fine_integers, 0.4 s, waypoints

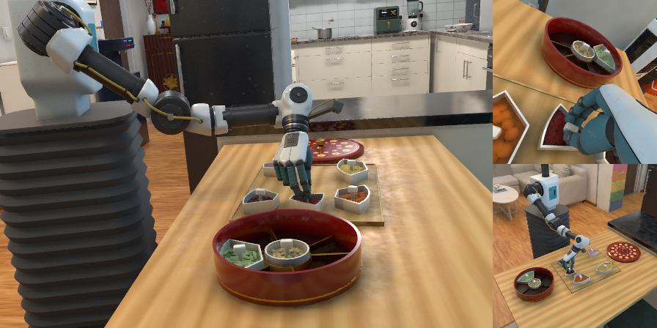R 569 -317 824, 15 -8 -99, -49 -87 0, 9, tips 15 34 125, 24 58 126, 6 59 125, -10 40 66, -21 39 60. Base. Camera 365 -1365 1215, 7 96 -28, 99 -9 -8
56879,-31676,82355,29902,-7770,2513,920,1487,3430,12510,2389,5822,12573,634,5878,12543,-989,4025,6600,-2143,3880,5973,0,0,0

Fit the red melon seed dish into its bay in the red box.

56906,-31711,83521,29931,-7758,2545,0,1689,4913,11938,2276,5095,12239,560,5176,12207,-985,4020,6079,-2042,3932,5594,-9,-4,3
